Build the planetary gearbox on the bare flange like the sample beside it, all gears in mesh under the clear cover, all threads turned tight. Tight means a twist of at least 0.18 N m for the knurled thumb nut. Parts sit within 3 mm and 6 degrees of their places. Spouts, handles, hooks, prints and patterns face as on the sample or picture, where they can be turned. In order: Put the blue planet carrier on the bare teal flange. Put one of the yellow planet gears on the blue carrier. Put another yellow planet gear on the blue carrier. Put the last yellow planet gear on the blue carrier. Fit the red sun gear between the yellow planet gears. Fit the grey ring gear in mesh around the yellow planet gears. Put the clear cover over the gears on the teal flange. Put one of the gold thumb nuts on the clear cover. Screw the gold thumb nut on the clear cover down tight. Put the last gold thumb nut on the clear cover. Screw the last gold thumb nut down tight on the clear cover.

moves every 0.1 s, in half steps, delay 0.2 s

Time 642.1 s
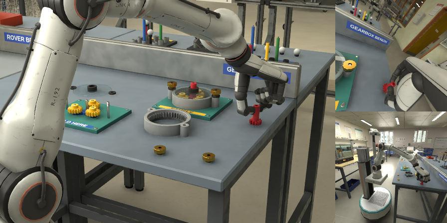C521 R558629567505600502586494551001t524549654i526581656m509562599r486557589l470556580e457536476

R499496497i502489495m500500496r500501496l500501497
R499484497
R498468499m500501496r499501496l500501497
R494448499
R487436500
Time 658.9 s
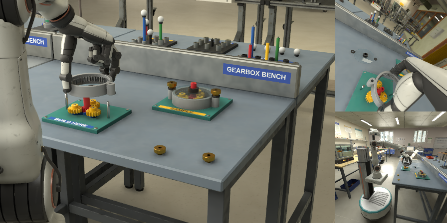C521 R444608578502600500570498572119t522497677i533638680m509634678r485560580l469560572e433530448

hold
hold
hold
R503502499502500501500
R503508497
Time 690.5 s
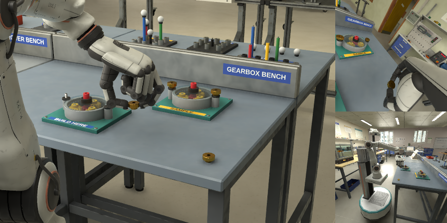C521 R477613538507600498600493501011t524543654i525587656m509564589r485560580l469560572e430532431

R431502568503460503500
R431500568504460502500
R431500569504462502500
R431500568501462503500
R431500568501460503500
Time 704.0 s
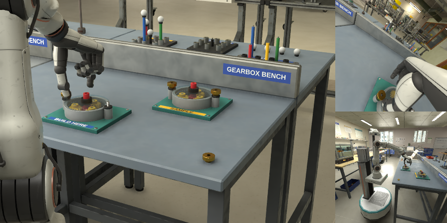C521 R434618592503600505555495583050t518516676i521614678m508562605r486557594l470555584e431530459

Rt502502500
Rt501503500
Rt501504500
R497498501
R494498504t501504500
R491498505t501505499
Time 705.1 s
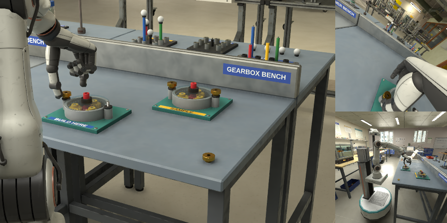C521 R430618594503600504555495583051t521516676i521614678m508562605r486557594l470555584e431530461

R498498510t500507500
R502500510
R502500510t499506500
R504498511
R505498509t497505500
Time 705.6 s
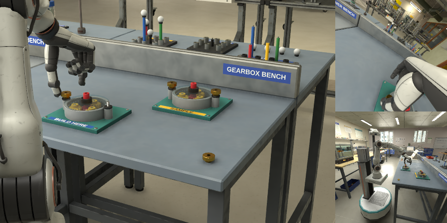C521 R429618597503600504555495583048t523519677i521614678m508562605r486557594l470555584e430530464

R507500510
R508500510
R509500509t496502499
R511498505t496501499
R512498503t496499499
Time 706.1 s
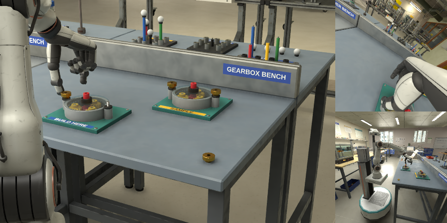C521 R429618600502600504555495583045t523522677i521614678m508562605r486557594l470555584e430531467

R512498503t496499500
R514500504t495499500
R514500502t494499500
R513500500t494499500
R514500498t493497500
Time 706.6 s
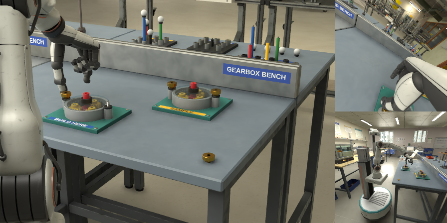C521 R432618602502600504556495583046t524521676i521614678m508562605r486557594l470555584e430531468

R515500496
R514500493t493496500
R512500492t493495500
R512500492t494494500
R513500491t494493500
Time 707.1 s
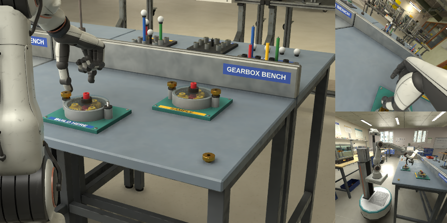C521 R435618602502600505556495583044t522523677i521614678m508562605r486557594l470555584e430531468

R512500488
R509500484t496492499
R509500486t497491499
R500498500500500500500t497490500
Rt496488500
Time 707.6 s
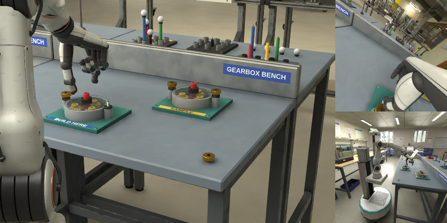C521 R437618601502600505556495583043t520523676i521614678m508562605r486557594l470555584e431531467

Rt498489500
Rt500490500
Rt501490500
Rt502489500
R500500496t503496500i500497496
R506494496t504504492i501491486
R509488495500498500500t504511482i502488479
R503484493500488500500t501508486i502490484
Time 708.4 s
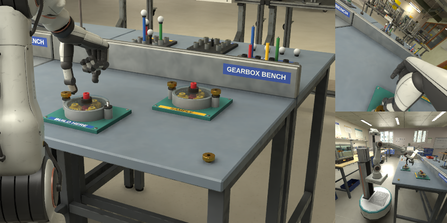C521 R438617602503600505555495583046t518520676i521613677m508562605r486557594l470555584e431531467

R496488489500480500500t500502495i501497493
R492494483500478500500t501504494i500497499
R489498482500478500500t502506494i501497500
R488500479500476500500t501504494
R489500482500476500500t500502498
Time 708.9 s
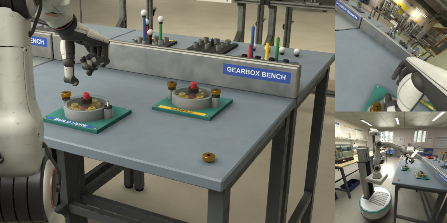C521 R437615600502600505544495589030t522530661i523600657m508562605r486557594l470555584e432530463

R489500482499478502500t500501499
R489498482499478502500t501502500
R490498480500478500500t501502500
R488500479500476500500
R487500481499476502500
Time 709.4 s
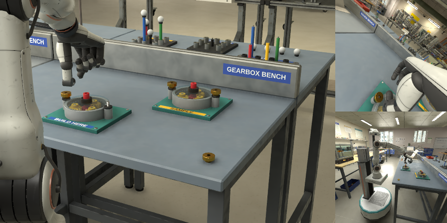C521 R433615595502600505521495598023t524535655i524597657m508562605r486557594l470555584e432530456

R489500482499478502500
R489500482499478502500
R487500481499476502500
R489500482499476502500
R490502482500480500500
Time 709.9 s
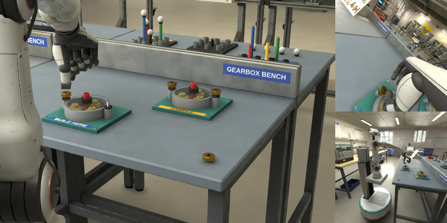C521 R430616590501600505501495600022t524536655i524597657m508562605r486557594l470555584e432530453

R494508489500488500500
R498516495
R501520498
R503518499
R503516499
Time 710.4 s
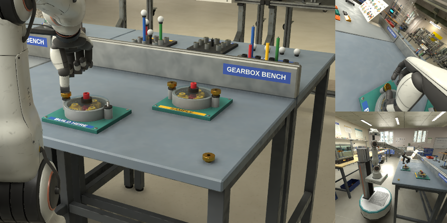C521 R427619587500600504487496599022t524536655i524597657m508562605r486557594l470555584e432530452

R501518498
R501520498
R501518498
hold
hold
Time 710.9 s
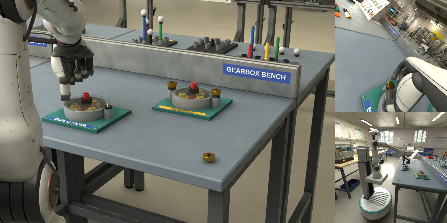C521 R428623587500600504487496599022t524536655i524597657m508562605r486557594l470555584e432530453

hold
Rt500503500i500496500
Rt500504500i500495500
Rt500504500i500495500
Rt500503500i500494500
Ri500494500
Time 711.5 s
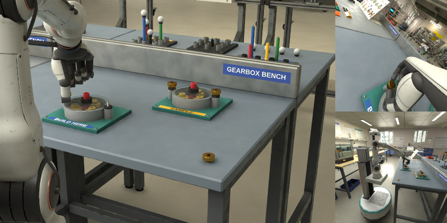C521 R428625587500600504487496599017t524539655i524593657m508562605r486557594l470555584e432530453

Rt500502500i500499499
Rt500503500
Rt500503500i500500499
Rt500504500
Rt501503498i501495498m500500499r500500499
Rt501511495i502487494m500500496r500500496l500501497
Rt502518491i504480490m500500495l501501496
Rt502519491i504480490m500500495r500500496
Rt503520491i504480490m500500496r500500496l501501496
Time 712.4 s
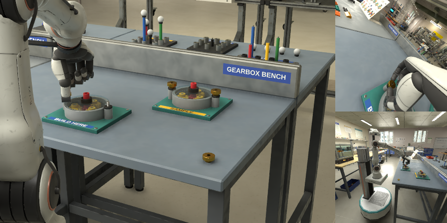C521 R428625587500600504487496599010t525545654i525590656m508562604r486557593l470556584e432530453

Rt502518493i502482492m501500496r500500496
Rt501513495i501486494m501500496r500501496l500501497
Rt501509497i501490496m500500496r500501496l500501497
R503498499501504503500t501511496i502488495m500500496r500501496l500501497
R503498499501516503500t502514494i503486493m500500496r499501496l500501497
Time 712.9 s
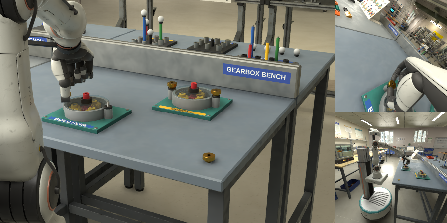C521 R427625587500600504487496599009t524546654i525589656m509562596r486558586l470557577e432530453

R501496498502526501500t502513494i502487494m500501496r499501496l500501497
R501496498502530501500t501511495i501489495m500501497l500501497
R501496498500532500500t501508497i501491496m500501497r500502498
R501496498500532500500m500501498
R503496499500532500500t502510496i502490495m500501499r500502499
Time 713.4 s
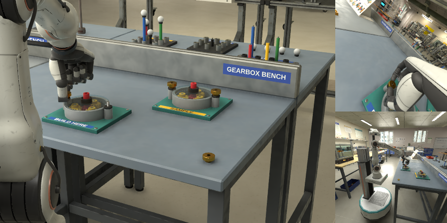C521 R427625587499600505503495600009t524545654i525589656m509563590r486559580l469559573e432530452

R503498497500532500500t502509496i501491496
R502498496500532500500
R502496496500532500500m500500501
R503498497500534500500t502510497i502490496l500500501
R504498495500534500500t502512496i502488495
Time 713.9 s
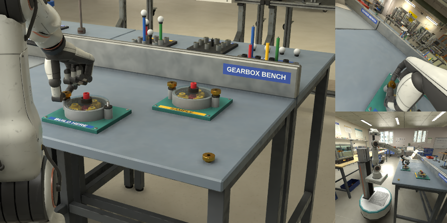C521 R427625587501600505533495594010t524545654i525589656m509564588r486561579l469559572e432530453

R502496496500532500500t503514495i503486494
R499498497498532499500t503516493i503485492
R499498497498532499500t503517493i503484492
R499498497500530500500t504518492i503483491l501500500
R501498498500532500500t505520491i503481491
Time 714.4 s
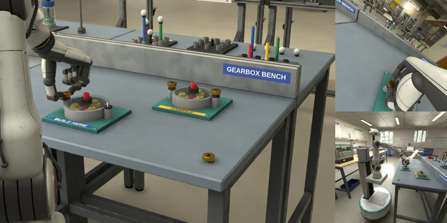C521 R428624587502600504561495579009t523546654i526588656m509564589r486561579l468559572e431530458

R501498498498532499500
R499498497498532499500
R500498496500532500500
R500498496499532502500
R499498497497532501500
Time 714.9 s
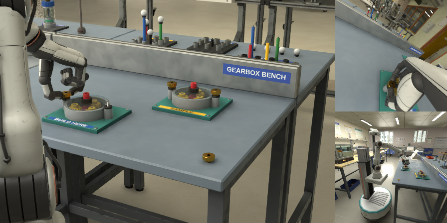C521 R428624587504600503581495558008t522546654i527587656m509564589r486561579l469559572e428531465

R499498497498532499500
R500498496500532500500t508520490
R500498496500534500500
R499498497498534499500
R499498497497532501500
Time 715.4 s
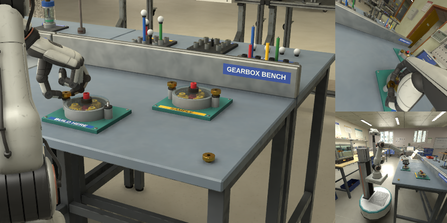C521 R427624587504600502595495531008t521546654i527587656m509564589r486561579l469559572e425533474

R499498497499532502500
R500498496500530500500
R500498496500520500500
Rt509520491
hold
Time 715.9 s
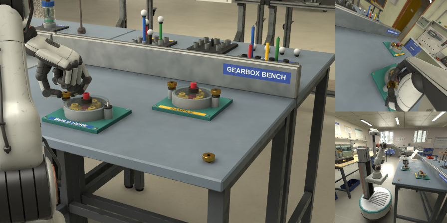C521 R427624586505600500600495503008t521546654i527587656m509564589r486561579l469559572e422536484

R501498498500500500500
hold
hold
Rt510520490
hold
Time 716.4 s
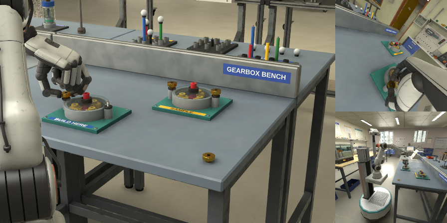C521 R427624586505600500600495501008t521546654i527587656m509564589r486561579l469559572e422536484

Rt508515494i501486493
R500498496500498500500t502504499i500496499
R501496494500494500500t500499500i500501500
R501498494500494500500t500499500
R500498496500496500500t500498499i500501499
R499498497500498500500t500498499i500501499
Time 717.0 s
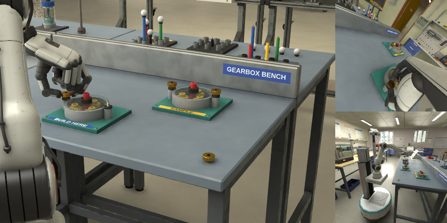C521 R427624586505600500600495505011t521545654i527589657m509564589r486561579l469559572e422536483

Rt500493501i499505499m500499503r500499502l500499502
Rt501494501i498507500m500499508r500498506l501498505
Rt502496501i497506500m500499508r500498505l502496506
Ri498502500m500500509r500498509l501498507
R503494499i499499500m500499508r500500506
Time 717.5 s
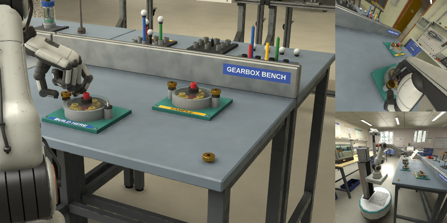C521 R427624586505600500600495506020t522538655i526596656m509563595r486559583l469558576e422535483

R503476497m500499507r500501505l500500504
R507460494r500500503
R525456479500502500500l501500502
R546460462500506500500r500499502l501500502
R566472447500508500500r500499502
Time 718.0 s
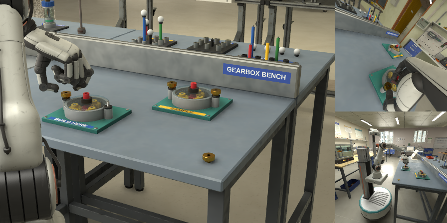C521 R428618585505600500600495506020t523538655i524596656m509562605r486558592l469556582e423535481

R578486437500508500500
R586494432498508499500
R584496433498510499500
R583500435499510497500
R584500433499510497500
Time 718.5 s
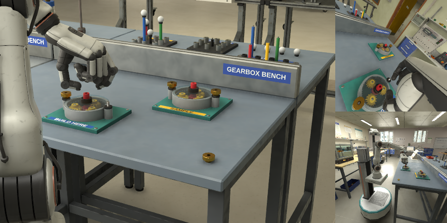C521 R448613570504600500600496499020t523538655i524596656m509562605r486557594l470556584e430531466

R586500434499510497500
R586498434499508497500
R585498431499508497500
R584500433499510497500
R586500434499510497500
